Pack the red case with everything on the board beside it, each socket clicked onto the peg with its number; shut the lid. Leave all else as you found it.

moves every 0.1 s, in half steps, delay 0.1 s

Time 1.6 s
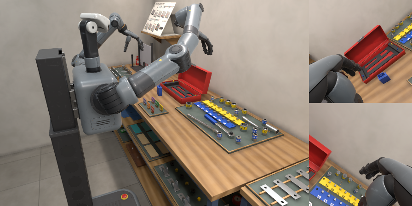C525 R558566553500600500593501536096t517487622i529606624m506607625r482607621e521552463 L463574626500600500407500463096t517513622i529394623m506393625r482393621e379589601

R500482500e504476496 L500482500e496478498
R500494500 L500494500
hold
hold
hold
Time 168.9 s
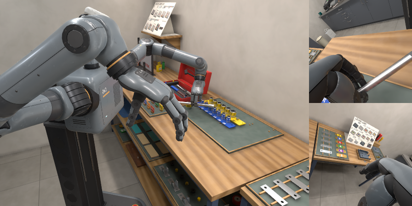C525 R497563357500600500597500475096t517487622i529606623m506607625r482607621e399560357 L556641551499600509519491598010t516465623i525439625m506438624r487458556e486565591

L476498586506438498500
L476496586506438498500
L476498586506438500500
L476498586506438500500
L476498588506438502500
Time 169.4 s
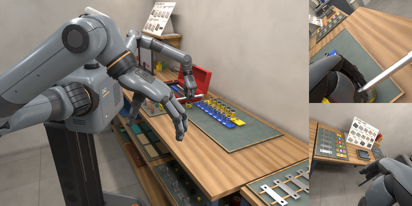C525 R497563357500600500597500475096t517487622i529606623m506607625r482607621e399560357 L549641575493599512461486591010t516465623i525439625m506438624r487458556e468553594

L476496586504438506500
L476498586502438508500e470484494
L478498588502438506500
L478498588504438506500
L478498588504438506500t504475490i499516494r500499500
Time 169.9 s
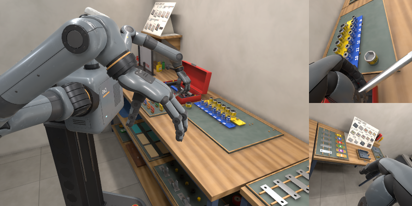C525 R497563357500600500597500475096t517487622i529606623m506607625r482607621e399560357 L542641599482598507418481554010t516465623i525439625m506438624r487458556e458547592

L476498586502438506500
L476496588502438506500
L478496588504438508500
L478498586504438508500
L480500578504440506500
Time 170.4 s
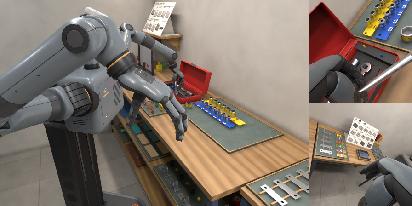C525 R497563357500600500597500475096t517487622i529606623m506607625r482607621e399560357 L535641622474596496404474499010t516465623i525439625m506438624r486457556e457543590

L482504566502444506500
L488512550502462504500
L492518534502480502500
L494514518
hold
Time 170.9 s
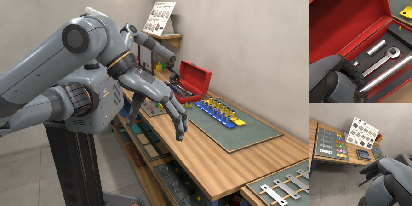C525 R497563357500600500597500475096t517487622i529606623m506607625r482607621e399560357 L531645637473595487412470464010t516465623i525439625m506438624r486457556e461545590

hold
hold
hold
L500516496502498500500
L500534492502496500500
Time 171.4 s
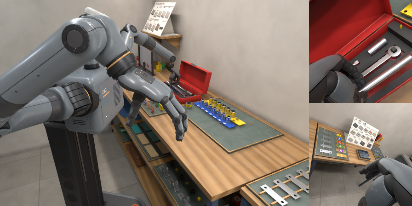C525 R497563357500600500597500475096t517487622i529606623m506607625r482607621e399560357 L531646637473596488411471464010t516465623i525439625m506438624r486457556e461545590

L500544492
L500538498
L500522500
L498508500t503481493i499513495m500508497
L502502500t501493498i500504499m500502499
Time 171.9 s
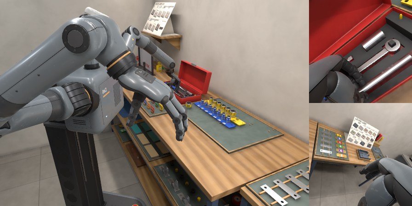C525 R497563357500600500597500475096t517487622i529606623m506607625r482607621e399560357 L531654636473596488412471463010t516465623i525439625m506439623r486457556e464548591

L504502502t500501500i500499500m500499500
L506502502i500498500m500498500
L504498502t500500499i500498500m500496500
L502482500t500502500i500497500m500494501
L502462500t500504500i500497500m500493501
